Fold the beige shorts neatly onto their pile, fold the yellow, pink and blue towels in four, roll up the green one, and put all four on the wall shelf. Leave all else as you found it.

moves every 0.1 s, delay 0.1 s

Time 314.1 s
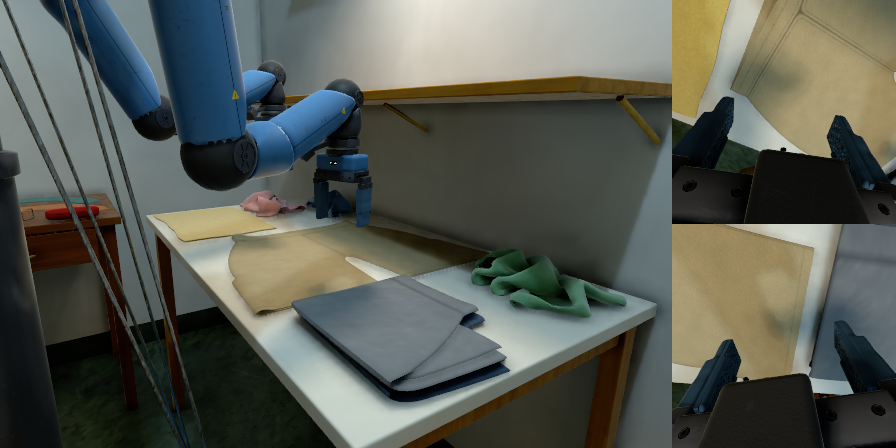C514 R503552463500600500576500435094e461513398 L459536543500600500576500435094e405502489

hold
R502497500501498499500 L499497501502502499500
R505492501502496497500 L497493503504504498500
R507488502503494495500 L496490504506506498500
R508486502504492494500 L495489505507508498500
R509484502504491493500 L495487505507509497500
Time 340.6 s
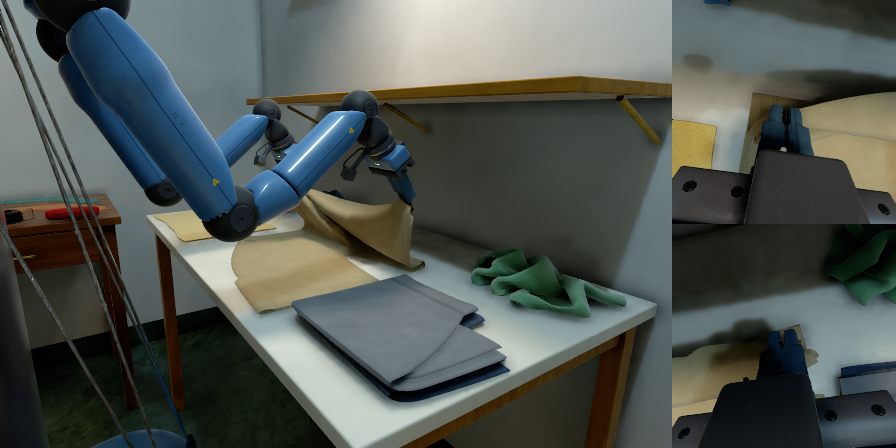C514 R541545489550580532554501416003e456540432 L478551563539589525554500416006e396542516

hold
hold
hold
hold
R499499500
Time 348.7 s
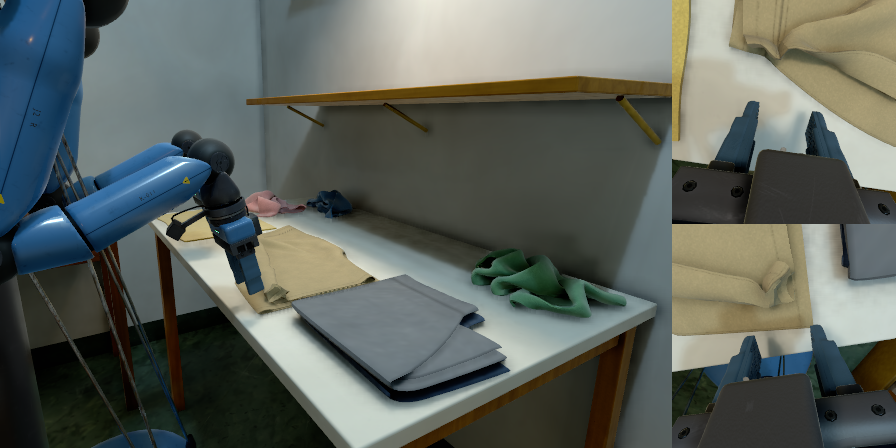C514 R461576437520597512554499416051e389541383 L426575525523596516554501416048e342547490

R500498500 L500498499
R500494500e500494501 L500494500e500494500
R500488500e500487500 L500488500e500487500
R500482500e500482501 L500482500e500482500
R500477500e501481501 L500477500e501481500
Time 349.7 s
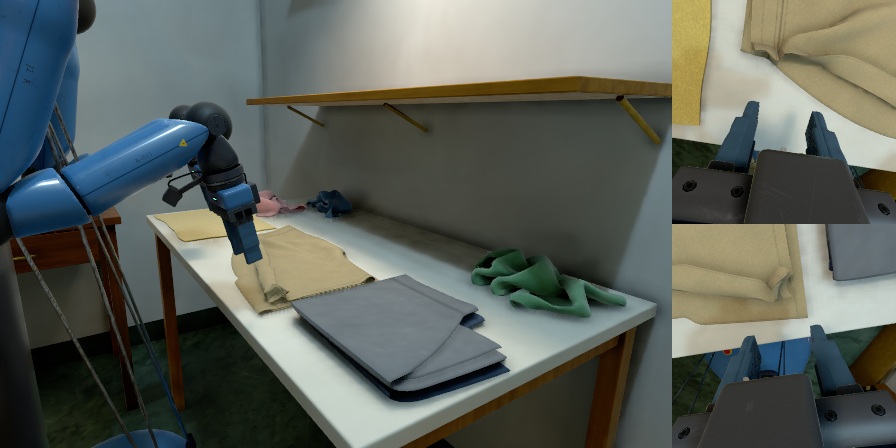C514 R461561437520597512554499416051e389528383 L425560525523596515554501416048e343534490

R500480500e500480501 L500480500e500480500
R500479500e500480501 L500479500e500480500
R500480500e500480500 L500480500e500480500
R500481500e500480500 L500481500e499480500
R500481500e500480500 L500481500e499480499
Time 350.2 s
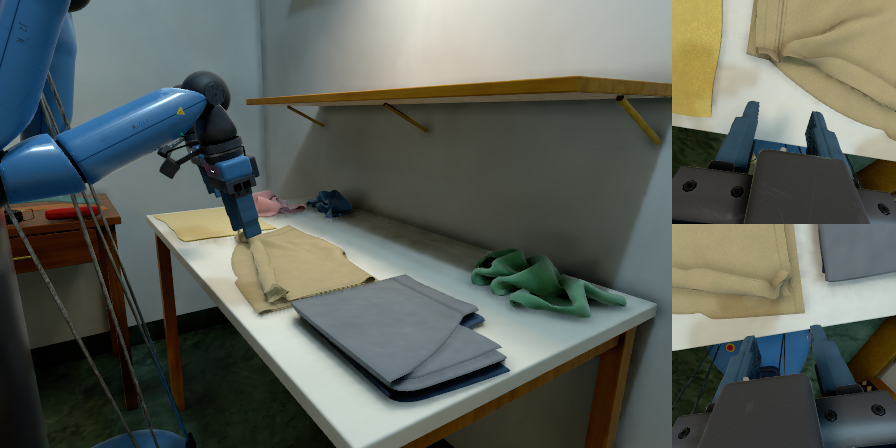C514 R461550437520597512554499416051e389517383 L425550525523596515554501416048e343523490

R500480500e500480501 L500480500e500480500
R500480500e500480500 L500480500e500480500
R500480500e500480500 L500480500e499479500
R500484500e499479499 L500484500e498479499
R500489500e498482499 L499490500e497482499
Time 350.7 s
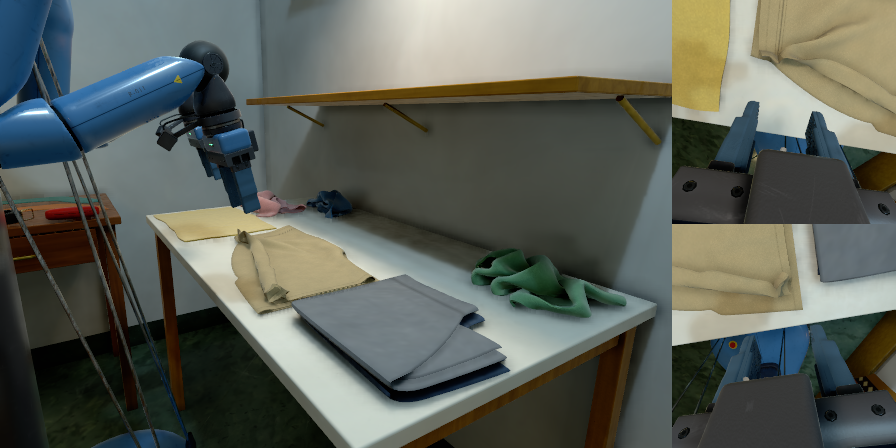C514 R461539437520597512554499416051e389506383 L426538525523596515554501416048e343512490

Re499491499 L499495500e498491499
hold
hold
L501499500
hold
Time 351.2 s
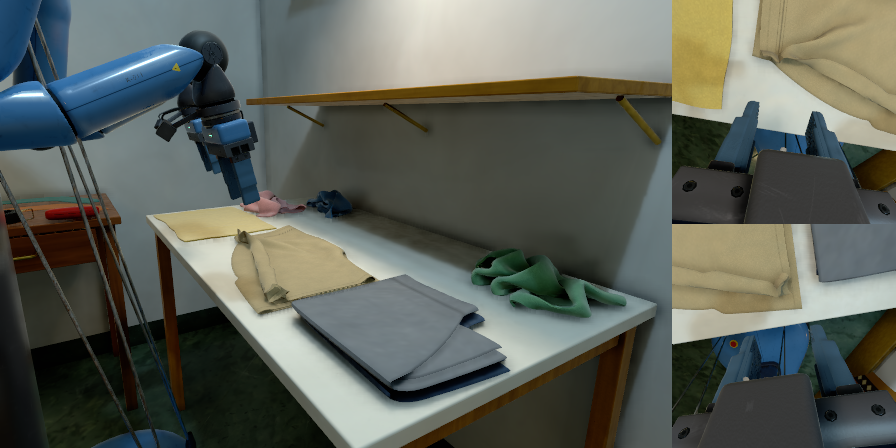C514 R461536437520597512554499416051e389502383 L425535525523596515554501416048e342507490

R501500502500500501503 L502500500500500500506
R507504508500502501500 L512504499499501501500
R514508515499503502508 L524509497499503502510
R518511521499503503500 L532512497499503503500
R521513523499503503505 L535514497498503503506
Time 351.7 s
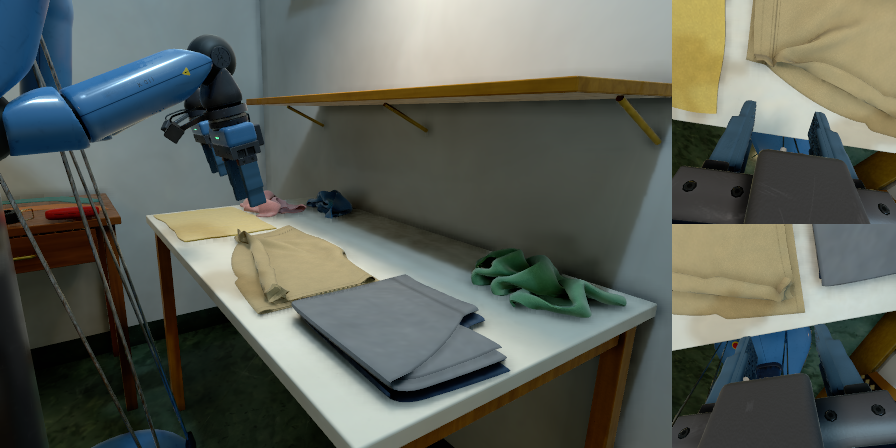C514 R464538440519598511552500414059e394504386 L430537524522597514552501415058e347508492

R521515524499504503500 L537515497498504503500
R521516524499505503507 L537516496498505503507
R520517524499505503500 L536518495498505504500
R520519524499505503507 L535520495498505504507
R519521522499505504500 L533521496498505504500
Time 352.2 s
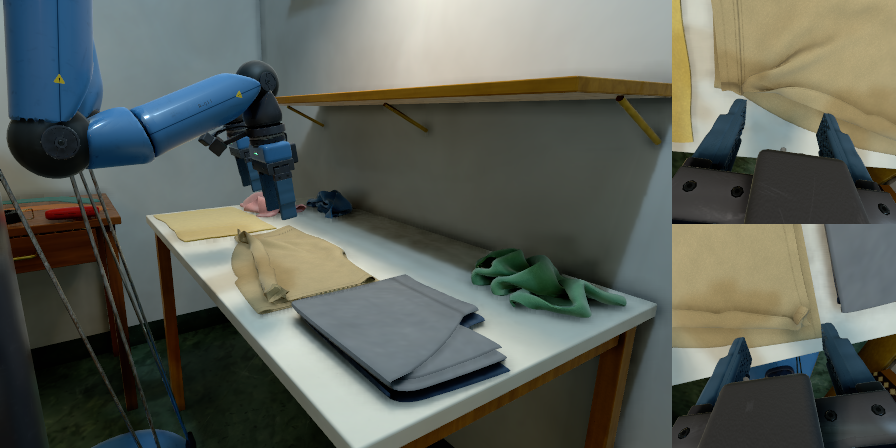C514 R476547453514599507545500410071e409509398 L451546522516598510545502411071e366509498

R517522520499505504507 L530522496498506504507
R514523518499505504500 L525523497498506504500
R511524515499505504507 L520524497498505504507
R507524511499506504500 L514524497497505504500
R503523508499505503500 L509524498497506504500
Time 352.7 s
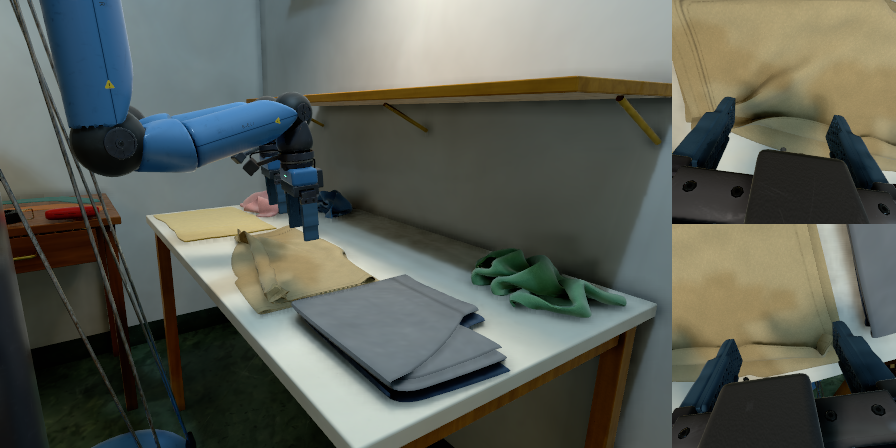C514 R484560464506600504536501407092e421510409 L466559520508600505536502407092e383507501

R501523505499503502500 L505524499498504503500
R499524502499502502500 L501524499499502502500
R498523501499501502500 L499523499
R497522500 L498522500499500501500
R497521500500500501500 L497521500
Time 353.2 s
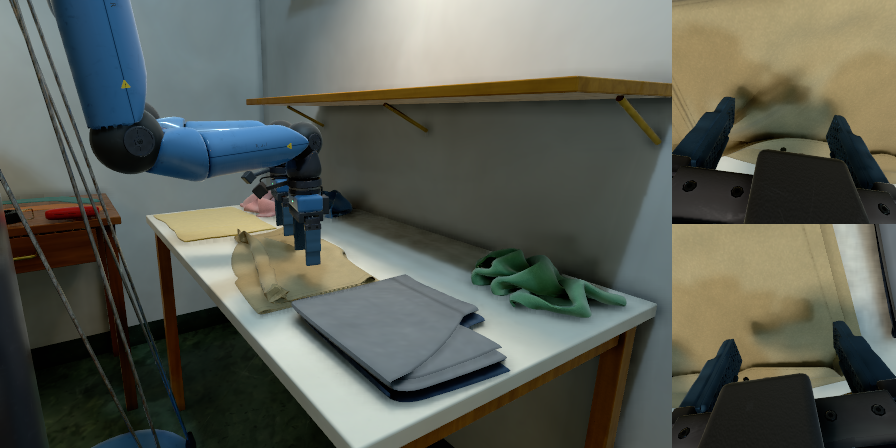C514 R485573467501600501530500405092e425509412 L468573519502600501530500405092e389505503

R497520499 L497520500500500501500
R497518499 L496518499500500501500
R496515498499500501500 L497515499
R498508499 L498508499
L499502500
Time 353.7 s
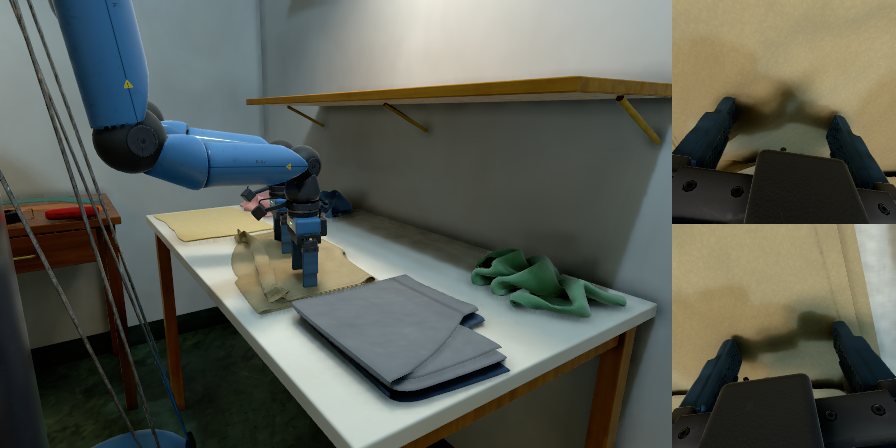C514 R484583466500600500530500404092e426509413 L467583519500600500530500405092e391504503

hold
hold
R497500498 L497499499
R494500497 L493500498
R492500496 L491500496
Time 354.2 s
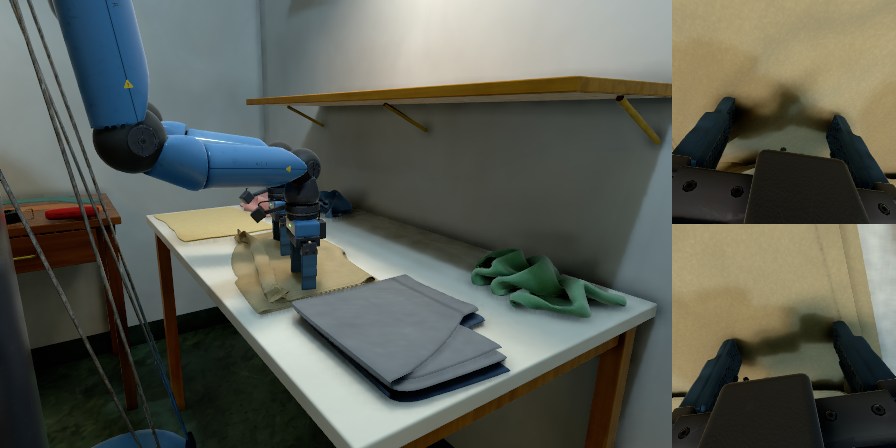C514 R483584466499600500530500404092e426509413 L466584519500600500530500405092e390505503

R492499496 L490499496
R491500496 L490500496
R491500495 L489500496
R490500494 L488500495
R489500494 L488500495499500500500
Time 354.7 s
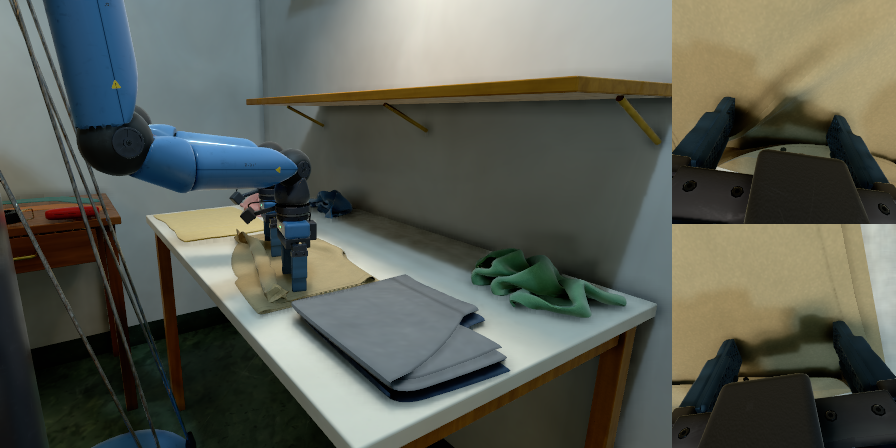C514 R478584463499600500530500405092e422509410 L460584516501600500530500405092e384506502

R489500494 L487500495
R488500494500500499500 L486500495
R487500494 L485500494500500501500
R486500493 L484500494
R487500493 L484500494
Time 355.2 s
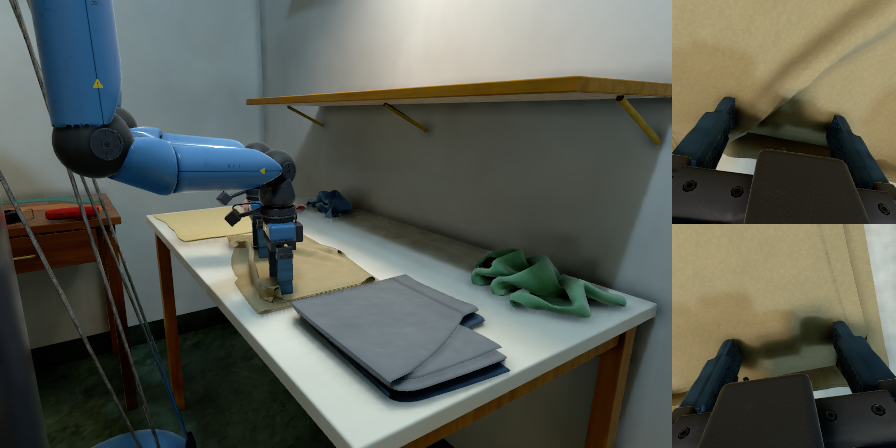C514 R471584460500600500530500404092e417510404 L453584514500600500530500405092e377508500

R486500493 L484501494
R486500493 L484500494
R485501492 L484500494
R485501491 L483501494
R484500492 L483501493
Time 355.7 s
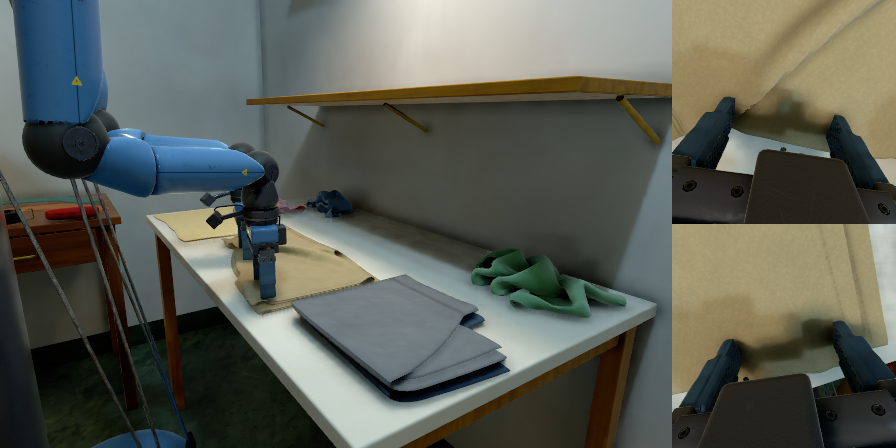C514 R463585456500600500530500404092e412509398 L444584510500600500530500405092e368509498

R484500492 L483500493
R485500491 L484500494
R485500492 L484501494
R485501492 L485501494
R487500493 L486500494
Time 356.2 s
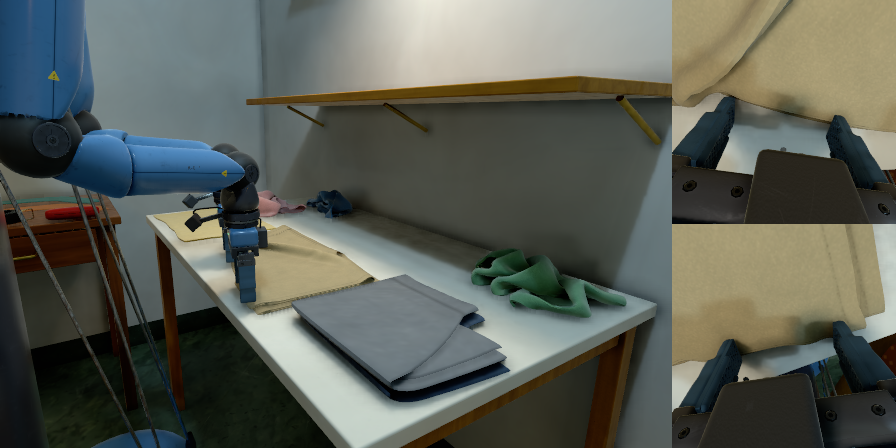C514 R455585452500600500530500404092e407508391 L435585507500600500530500405092e358510497

R488500493 L487499495
R489499494 L488499495
R490498495 L489498495
R491497496 L490496496
R492496495 L491496497
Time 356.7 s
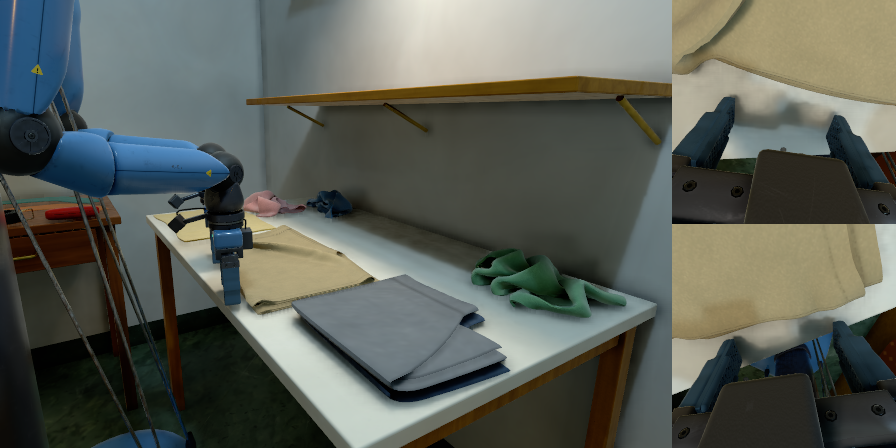C514 R449584448501600500530500404092e404506386 L428584504500600500530500405092e351509496

R493495496 L491496497
R494496497 L492496497
R496498498 L496497498
hold
hold
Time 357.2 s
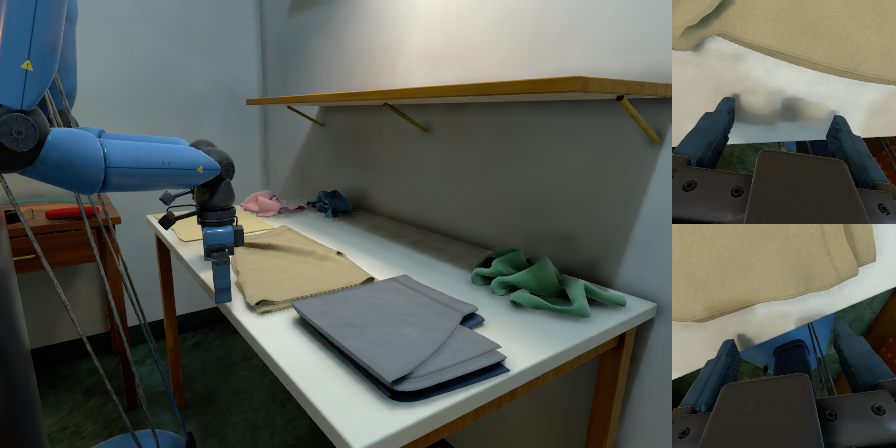C514 R446583447500600500530500404092e403505382 L424582503500600500530500405092e346508496

L500500500
R501497501501500500497 L500498501500500500497
R502487501501498499500 L498488503500498499500
R503476500501495498500 L497476505501496498500
R504467501501493498500 L496467507501494498492
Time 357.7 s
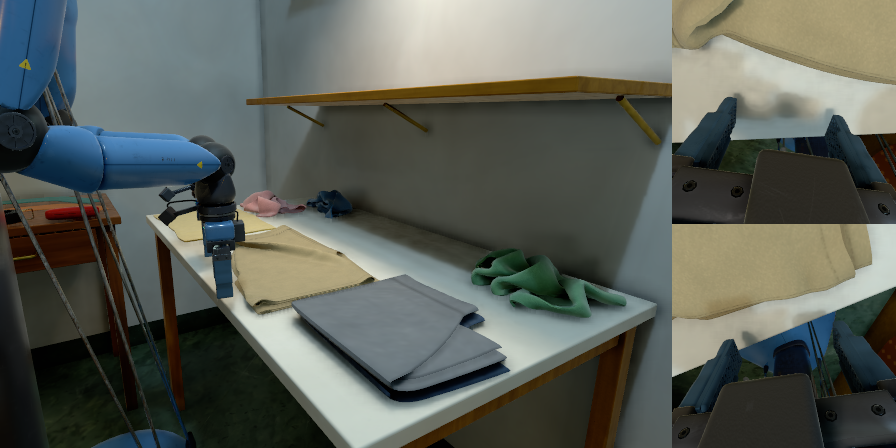C514 R446579447501600501532501405091e402505381 L424579504501600500532499405089e346508495

R505462501501493498484 L495462508501493498484
R506458502501492497500 L495458509502492497500
R506456502501492497491 L495457510502491497492
R506456502501492497500 L495458510502492497500
R506459502501492497494 L495460509502492498495
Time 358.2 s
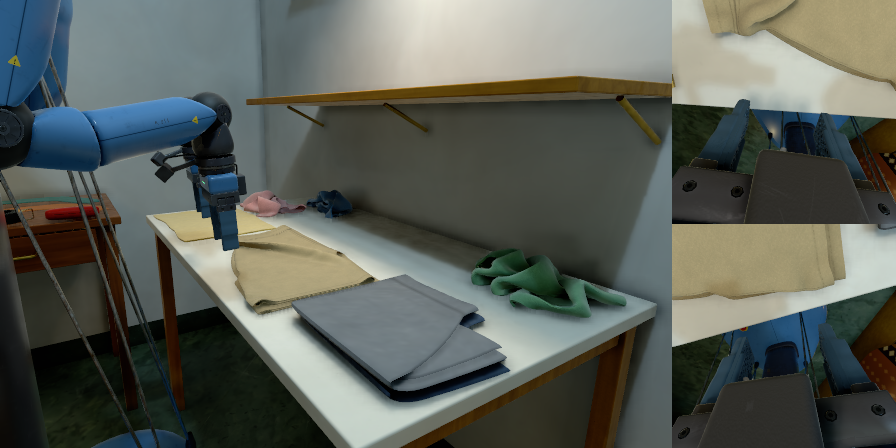C514 R449557448506600504545501411066e400504380 L422557509506600503545500411065e340507494

R505465502501493498500 L496465508501493498500
R504472502500495499500 L497472507501495498500
R502484501500497499500 L498484504501497499500
R501495501
R500499500
